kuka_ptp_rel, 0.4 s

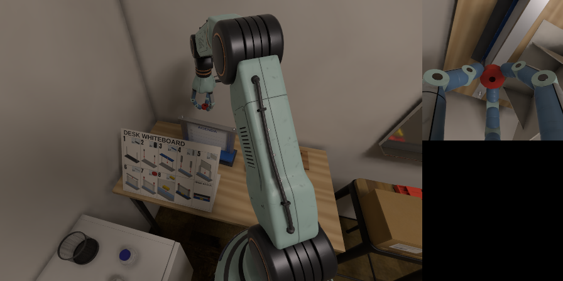R joints 25 36 75 2 64 -144, 535 -252 295, 0 -1 -100, -47 88 0, 26, tips 0 -22 146, 18 10 147, -18 11 146. Torso joints 315. Base. Camera 28 158 805, 50 -44 -75, -66 -75 0

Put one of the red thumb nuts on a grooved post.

PTP_REL {A1 -7.09, A2 7.41, A3 -13.57, A4 -0.67, A5 6.05, A6 -15.65}
GRIP(11.2)
SET_middle({middle_x -0.8, middle_y 0.5, middle_z 1.0})
